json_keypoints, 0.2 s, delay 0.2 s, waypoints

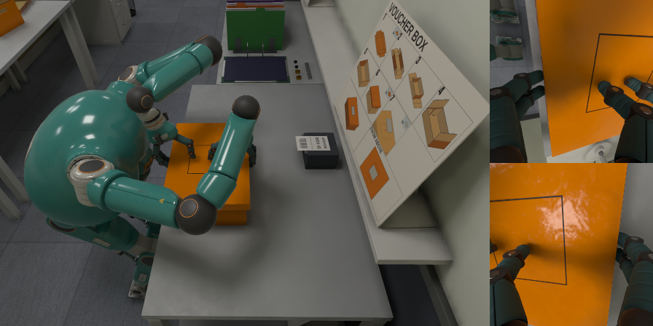R 457 -69 131, -21 18 -96, 98 5 -20, 113, tips 0 -66 145, 12 64 147, -12 64 147. L 291 -70 135, 30 1 -95, 95 1 30, 71, tips 0 45 145, 12 -43 147, -12 -43 147. Base. Camera 516 -806 871, -2 70 -72, 100 1 -1
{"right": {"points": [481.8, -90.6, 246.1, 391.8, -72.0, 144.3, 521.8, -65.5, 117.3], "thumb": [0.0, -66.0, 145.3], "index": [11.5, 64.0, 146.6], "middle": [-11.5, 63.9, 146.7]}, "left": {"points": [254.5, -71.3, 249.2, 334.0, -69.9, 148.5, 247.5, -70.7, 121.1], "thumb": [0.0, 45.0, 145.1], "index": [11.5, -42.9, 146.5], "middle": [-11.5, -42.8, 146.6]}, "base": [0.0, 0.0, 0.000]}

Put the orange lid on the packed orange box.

{"right": {"points": [479.7, -89.7, 234.9, 396.1, -71.2, 132.3, 511.1, -64.9, 107.4], "thumb": [0.0, -66.2, 145.2], "index": [11.5, 57.3, 148.7], "middle": [-11.5, 52.1, 149.1]}, "left": {"points": [257.6, -70.3, 237.8, 330.7, -68.8, 135.5, 259.2, -69.8, 112.1], "thumb": [0.0, 44.9, 145.0], "index": [11.5, -33.5, 146.4], "middle": [-11.5, -36.0, 145.9]}, "base": [0.3, 0.3, 0.000]}
